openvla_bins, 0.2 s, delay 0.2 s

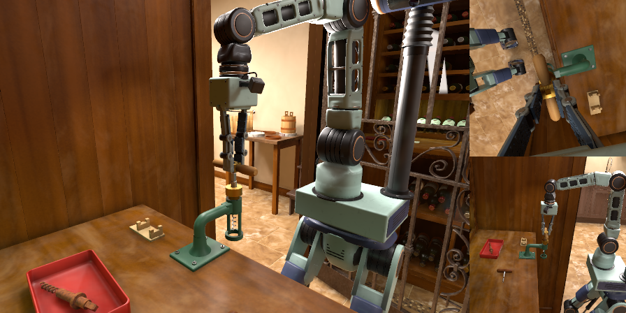R -2 10 630, 0 97 23, -68 16 -72, 23. Base. Camera 338, 0 -97 -23

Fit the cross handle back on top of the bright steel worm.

128 138 131 128 128 128 1 128 128 128
